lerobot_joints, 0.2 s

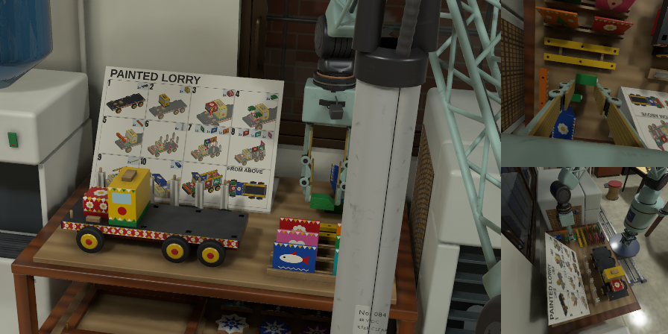R joints -18 48 85 2 49 17, 856 271 78, -5 1 -100, 0 100 1, 51. Torso joints 153. Camera -606 243 756, 91 12 -40, 15 -99 4
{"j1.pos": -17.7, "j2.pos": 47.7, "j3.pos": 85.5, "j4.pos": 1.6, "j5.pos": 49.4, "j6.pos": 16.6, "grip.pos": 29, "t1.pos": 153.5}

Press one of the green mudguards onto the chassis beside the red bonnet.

{"j1.pos": -20.7, "j2.pos": 46.7, "j3.pos": 83.8, "j4.pos": 1.7, "j5.pos": 52.3, "j6.pos": 19.5, "grip.pos": 24, "t1.pos": 153.5}
